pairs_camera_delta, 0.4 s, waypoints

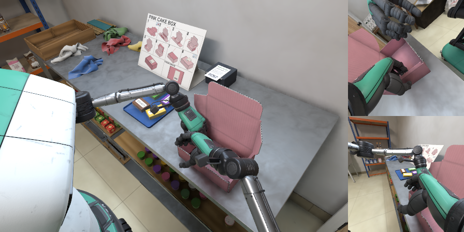R 22 118 687, -59 45 67, -11 -87 48, 57, tips 15 11 124, 21 83 125, 4 83 125, -12 83 121, -28 85 109. L 71 93 846, 11 70 70, -66 -48 58, 16, tips 16 -32 123, 21 -64 124, 4 -64 124, -12 -62 121, -28 -64 109. Base. Camera 1510, -10 -70 -71

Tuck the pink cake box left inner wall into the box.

R: position x=-48 y=-6 z=+11 rotation rx=-0.7 ry=-13.1 rz=+7.1 grip=+1 thumb thumb_x=+1 thumb_y=+0 thumb_z=+0 index index_x=+0 index_y=+0 index_z=+0 middle middle_x=+0 middle_y=+0 middle_z=+0 ring ring_x=+0 ring_y=+0 ring_z=+0 little little_x=+0 little_y=+0 little_z=+0 | L: position x=+2 y=+11 z=+11 rotation rx=+0.0 ry=-0.4 rz=+0.3 grip=-16 thumb thumb_x=+1 thumb_y=-19 thumb_z=-6 index index_x=-1 index_y=+11 index_z=-2 middle middle_x=+0 middle_y=+3 middle_z=+0 ring ring_x=+0 ring_y=+1 ring_z=+0 little little_x=+0 little_y=+1 little_z=+0 | base forward=+0 left=+0 turn_left=-0.1
